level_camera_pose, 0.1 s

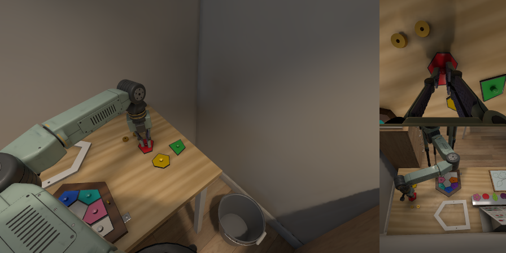R -192 506 471, 0 100 0, 95 0 32, 13. Base. Camera 531, 0 66 75, 100 0 0
R452627368500600500595500532013 B500500500

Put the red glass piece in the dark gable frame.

R452624368500600500595500532007
